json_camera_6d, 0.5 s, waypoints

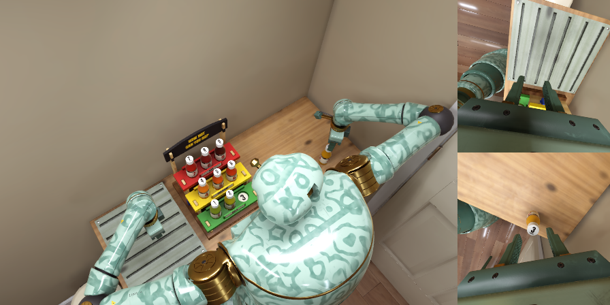R 414 -42 1455, 2 49 87, 27 -84 47, 51. L -247 259 1217, 2 50 87, -56 -71 42, 39. Base. Camera 2168, -1 -49 -87
{"right": {"position": [0.414, -0.042, 1.455], "rotation": [-0.961, -0.231, 0.150, 0.274, -0.840, 0.468], "gripper": 0.051}, "left": {"position": [-0.247, 0.259, 1.217], "rotation": [-0.828, 0.495, -0.265, -0.561, -0.713, 0.421], "gripper": 0.039}, "base": [0.000, 0.000, 0.000]}

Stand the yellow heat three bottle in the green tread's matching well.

{"right": {"position": [0.413, -0.015, 1.499], "rotation": [-0.967, -0.212, 0.142, 0.254, -0.843, 0.474], "gripper": 0.051}, "left": {"position": [-0.247, 0.259, 1.217], "rotation": [-0.828, 0.495, -0.265, -0.561, -0.712, 0.422], "gripper": 0.039}, "base": [0.000, 0.000, 0.000]}
